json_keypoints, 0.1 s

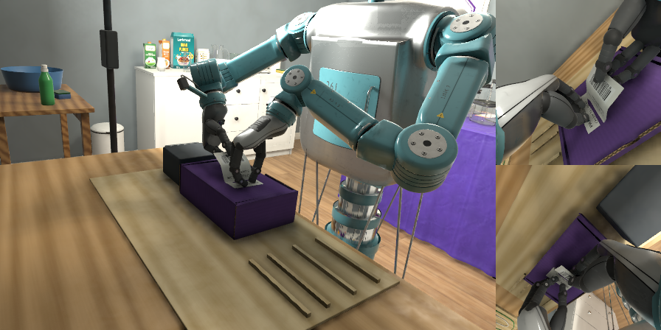R 462 -32 121, 0 95 -32, 1 -32 -95, 0, tips 15 36 124, 23 48 125, 6 50 125. L 460 45 95, 0 0 -100, -100 -2 0, 11, tips 15 -33 125, 21 -60 125, 4 -60 125. Base. Camera 879 631 383, -55 -77 -34, -83 56 8
{"right": {"points": [462.2, -146.1, 159.4, 462.0, -29.2, 130.4, 462.2, -35.7, 111.4], "thumb": [14.9, 35.8, 124.5], "index": [22.9, 48.1, 124.9], "middle": [6.1, 50.0, 125.4]}, "left": {"points": [459.7, 45.9, 214.8, 444.4, 45.0, 94.7, 475.9, 45.7, 94.8], "thumb": [14.9, -33.3, 124.6], "index": [20.8, -59.6, 125.1], "middle": [4.2, -60.1, 125.2]}, "base": [0.0, 0.0, 0.000]}

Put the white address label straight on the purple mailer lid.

{"right": {"points": [462.6, -146.4, 159.0, 462.2, -29.2, 130.9, 462.5, -36.0, 110.8], "thumb": [14.9, 35.6, 124.3], "index": [23.4, 53.2, 126.5], "middle": [6.1, 53.0, 125.4]}, "left": {"points": [459.7, 46.1, 211.5, 443.4, 45.6, 91.5, 475.4, 46.3, 91.5], "thumb": [14.7, -33.7, 124.1], "index": [20.9, -60.6, 125.4], "middle": [4.3, -60.0, 124.8]}}
